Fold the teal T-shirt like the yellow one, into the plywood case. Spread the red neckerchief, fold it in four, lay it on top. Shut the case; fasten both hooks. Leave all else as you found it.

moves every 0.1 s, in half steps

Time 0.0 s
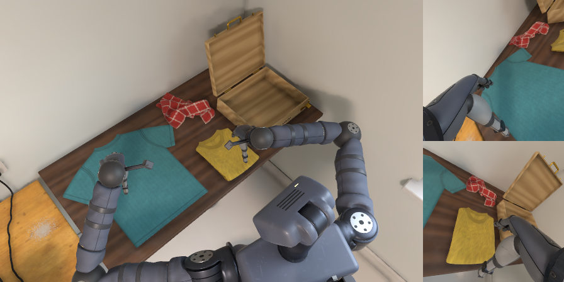C555 R535780444500600500471500596096t515488623i521606624m504606625r487607622l472604602e621745435 L434765404500600500529500404096t515512623i521394624m504394625r487393622l472396602e422766320

hold
R500496500 L500496500
R500484500e500484500 L500484500e500484500
R500468500e500468500 L500468500e501468498
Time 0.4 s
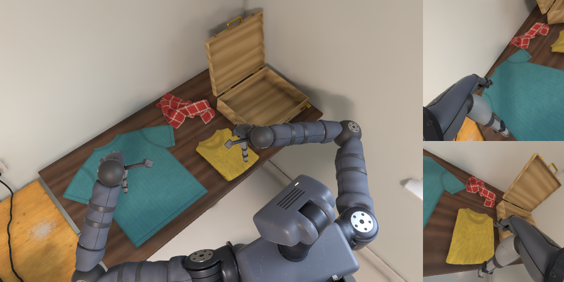C555 R535777444500600500471500596096t515488623i521606624m504606625r487607622l472604602e621743435 L434762404500600500529500404096t515512623i521394624m504394625r487393622l472396602e422765321

R501456498e500456500 L501456498e501456498
R501448498e500452500 L501448498e500452503
R502444501e500448500 L500444500e498452506
R500452500e500454500 L500452500e499458504
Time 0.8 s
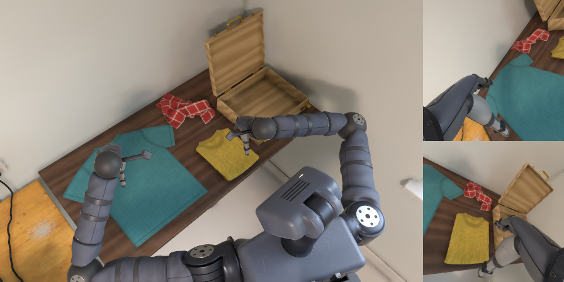C555 R535766444500600500471500596096t515488623i521606624m504606625r487607622l472604602e621733435 L434751404500600500529500404096t515512623i521394624m504394625r487393622l472396602e422754321

R500462500e500462500 L500462500e500462500
R500462500e500462500 L500462500e500462500
R500462500e500462500 L500460500e500460500
R500462500e500462500 L502462501e501460498
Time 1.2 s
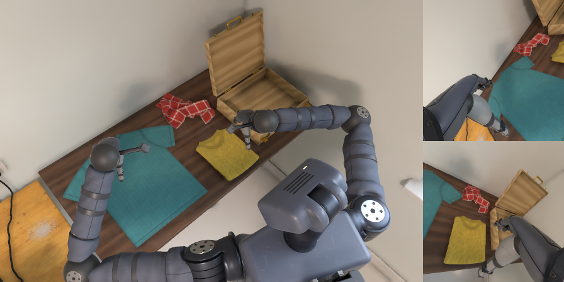C555 R535757444500600500471500596096t515488623i521606624m504606625r487607622l472604602e621724435 L434742404500600500529500404096t515512623i521394624m504394625r487393622l472396602e422746322

R500464500e500462500 L502464501e501460496
R500472500e502466501 L500472500e501462491
R501486498 L500486500e500478493
hold
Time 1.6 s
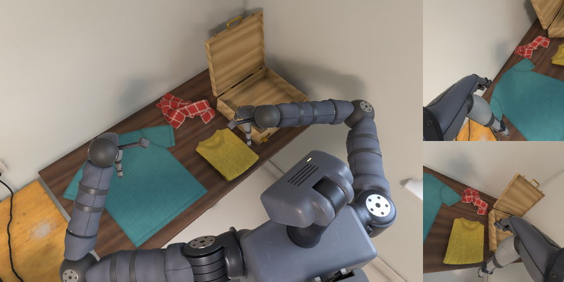C555 R535752444500600500471500596096t515488623i521606624m504606625r487607622l472604602e621717435 L434738404500600500529500404096t515512623i521394624m504394625r487393622l472396602e422738320

L500500500
hold
hold
R500498500
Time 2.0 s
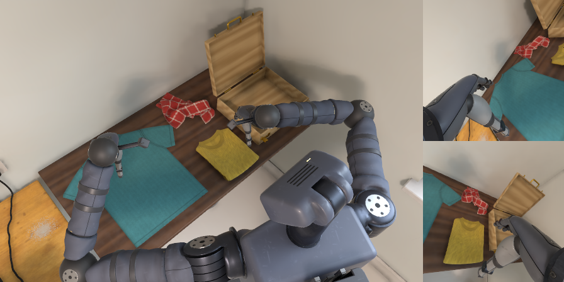C555 R535752444500600500471500596096t515488623i521606624m504606625r487607622l472604602e621718435 L434737404500600500529500404096t515512623i521394624m504394625r487393622l472396602e422738320

B500500505
B500500516
B500500531
L498500496 B500500545
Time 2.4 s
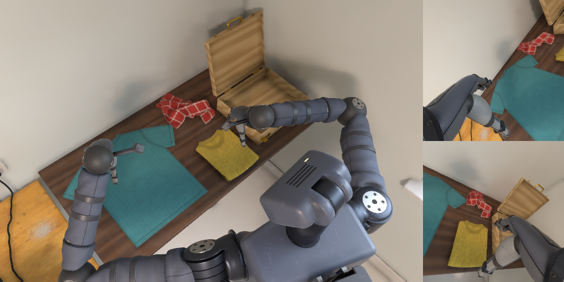C555 R527752442500600500465500594096t515488623i521606624m504606625r487607622l472604602e616718437 L429737396500600500535500406096t515512623i521394624m504394625r487393622l472396602e422738314

R497498498 L496500495 B500500556
R497498498 B500500563
L500498497 B500500568
B500500571
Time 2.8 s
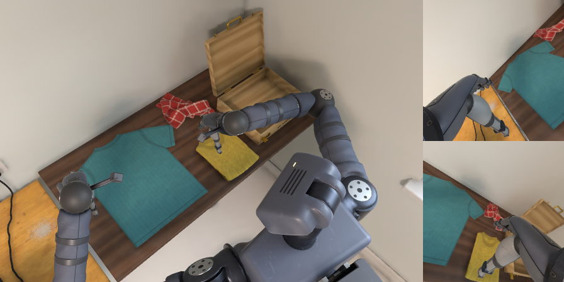C555 R503752433500600500447500585096t515488623i521606624m504606625r487607622l472604602e593717445 L417737368500600500553500415096t515512623i521394624m504394625r487393622l472396602e426738287

B500500571
B500500567
B500500561
B500500551
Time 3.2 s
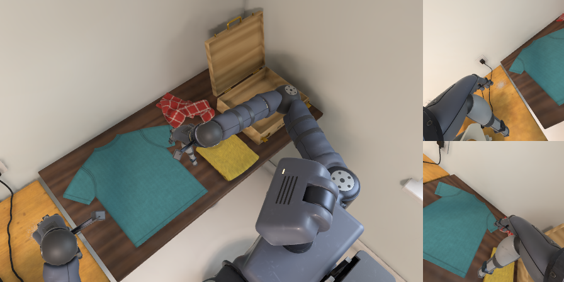C555 R482752419500600500431500573096t515488623i521606624m504606625r487607622l472604602e566717449 L410737337500600500569500427096t515512623i521394624m504394625r487393622l472396602e436738260

R502500501 B500500539
L502500504 B500500526
R503500502 B500500512
L501498506
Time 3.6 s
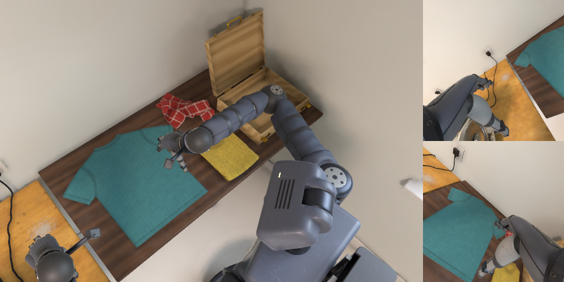C555 R476752413500600500427500568096t515488623i521606624m504606625r487607622l472604602e555717449 L409738328500600500573500432096t515512623i521394624m504394625r487393622l472396602e441738249

R502500504
L500500500
hold
hold
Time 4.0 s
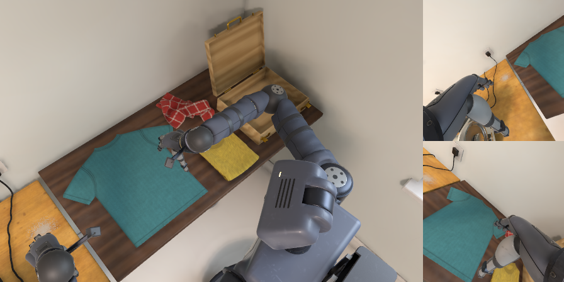C555 R476752414500600500427500568096t515488623i521606624m504606625r487607622l472604602e555717449 L409737328500600500573500432096t515512623i521394624m504394625r487393622l472396602e441738250

hold
hold
hold
R501502498498500499500
R500506493494498498500
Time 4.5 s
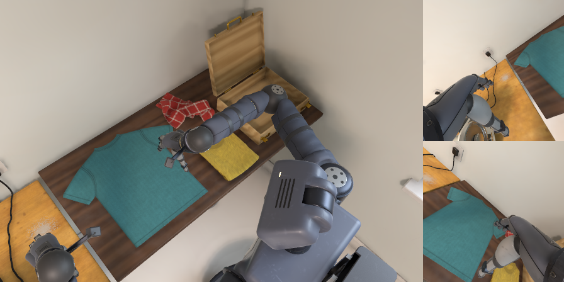C555 R476752414500600499427501568096t515488623i521606624m504606625r487607622l472604602e555718449 L409737328500600500573500432096t515512623i521394624m504394625r487393622l472396602e441738250

R502510487490496498500
R504514481486496495500e502504501
R505518475482496495500e504502501
R506522467476494493500e504506501
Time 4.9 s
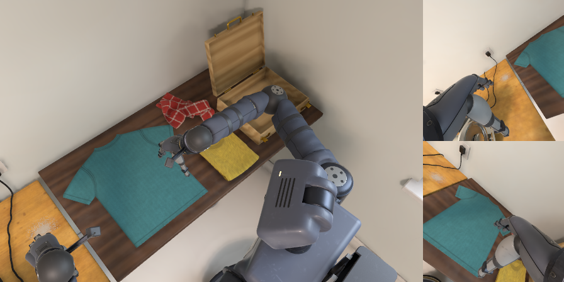C555 R477755410503600491425508566096t515488623i521606624m504606625r487607622l472604602e556719449 L409737328500600500573500432096t515512623i521394624m504394625r487393622l472396602e441738250

R506522463471494492500e503510502
R506520456467494492500e503508502
R509518448462494491500e503506502
R510514444458496490500e505510503
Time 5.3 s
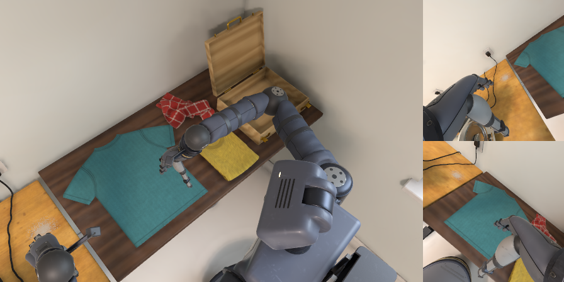C555 R479760398511593465423530557096t515488623i521606624m504606625r487607622l472604602e556721450 L409737328500600500573500432096t515512623i521394624m504394625r487393622l472396602e441738250

R511508439454498490500e506516502 Le501498498
R510502436448498491500e506516502
R508492435444500490500e510516502 Le501496498
R506482436441504491500e512520504
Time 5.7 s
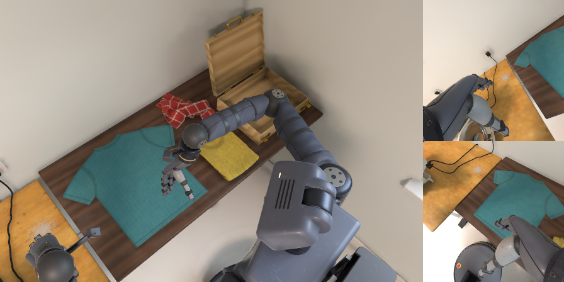C555 R481760383519572433426555539096t515488623i521606624m504606625r487607622l472604602e558724450 L409738328500600500573500432096t515512623i521394624m504394625r487393622l472396602e441739250

R499470438436510490500e510518502
R493460447432514489500e509518501
R485448455430518488500e510520502
R476438468430522488500e509518501
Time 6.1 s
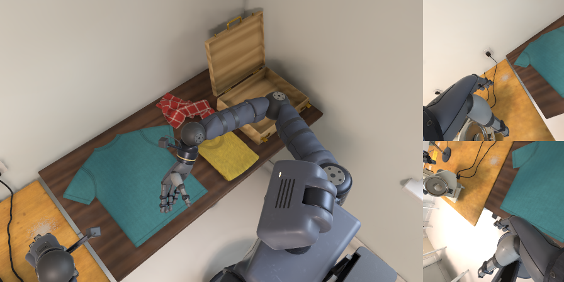C555 R479749370515529405434574512096t515488623i521606624m504606625r487607622l472604602e560728451 L409737328500600500573500432096t515512623i521394624m504394625r487393622l472396602e441738250

R467432484429526487500e513522502
R459430503427532486500e512522501
R448432525427536483500e516526501
R440440544427540479500e514526500
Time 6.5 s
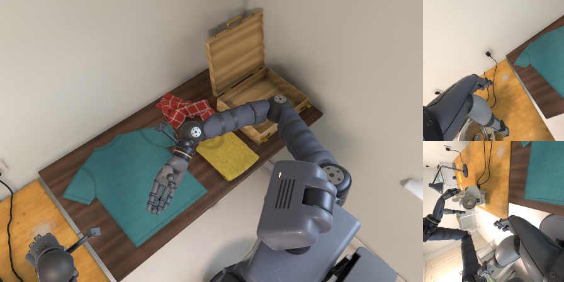C555 R469732370492474404443580483096t515488623i521606624m504606625r487607622l472604602e562733451 L409737328500600500573500432096t515512623i521394624m504394625r487393622l472396602e441738250

R434452564428544474500e514522500
R430470583429546473500e514520500
R430488600431548469500e513522499
R436504609433550463500e513520499
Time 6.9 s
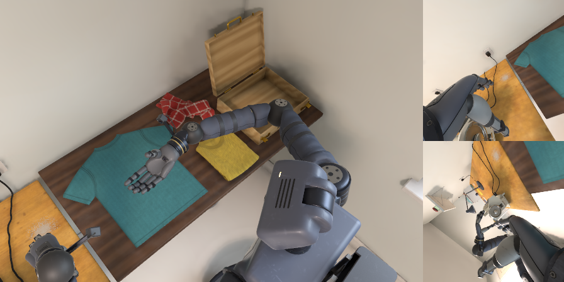C555 R452723389453436439450576459096t515488623i521606624m504606625r487607622l472604602e565737451 L409737328500600500573500432096t515512623i521394624m504394625r487393622l472396602e441738250

R440518614434550462500e513518499
R446526616435552460500e508514499
R455530620435554457500
R469530622434554454500
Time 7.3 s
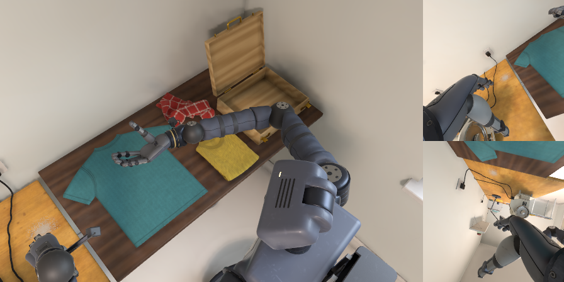C555 R439728417420440497452567443096t515488623i521606624m504606625r487607622l472604602e567740450 L409737328500600500573500432096t515512623i521394624m504394625r487393622l472396602e441738250

R486532622434552454500e503496502
R504536617436548455500e508496503
R520548604437544454500e508496503
R534554592437542454500e508496503
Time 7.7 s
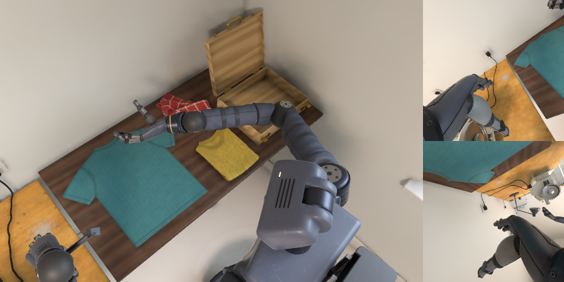C555 R439739445414483549450553431096t515488623i521606624m504606625r487607622l472604602e569739451 L409737328500600500573500432096t515512623i521394624m504394625r487393622l472396602e441738250

R547564576434540454500e512498504
R557572562430538456500e515500503
R565574550428538457500e518502503
R572574540426540459500e516506501
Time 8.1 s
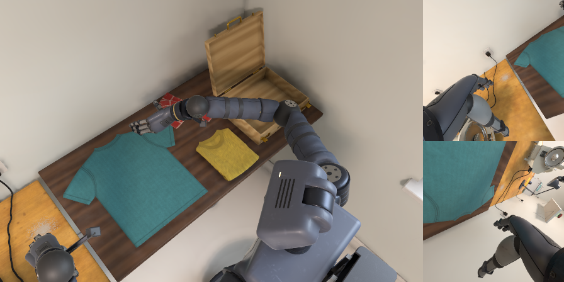C555 R451756460436541565444532424096t515488623i521606624m504606625r487607622l472604602e572739452 L409737328500600500573500432096t515512623i521394624m504394625r487393622l472396602e441738250

R574570530429538463500
R572560519432536465500
R569550509435534467500
R565538501441532469500
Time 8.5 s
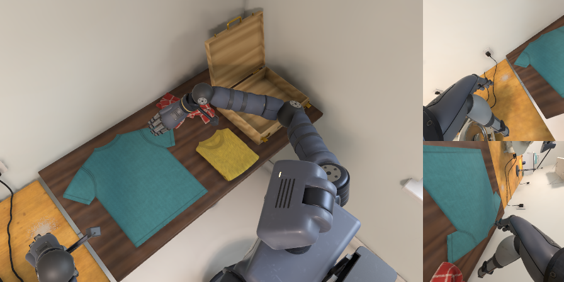C555 R469772464469584544429511431096t515488623i521606624m504606625r487607622l472604602e576740452 L409737328500600500573500432096t515512623i521394624m504394625r487393622l472396602e441738250

R560528498448528473500
R551518497454524478500
R543514494462520481500
R535508492468516483500
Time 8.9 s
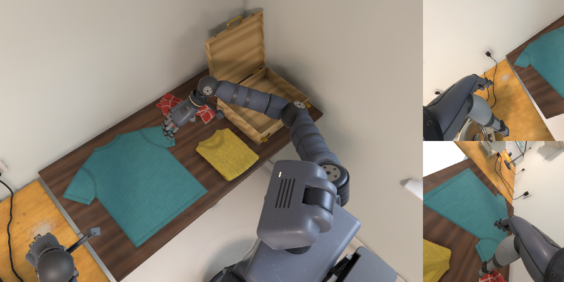C555 R481777462492598515418502443096t515488623i521606624m504606625r487607622l472604602e579741452 L409737328500600500573500432096t515512623i521394624m504394625r487393622l472396602e441738250

R526504494475512487500
R521500495481508492500
R512500496489504495500
R506500499495502497500
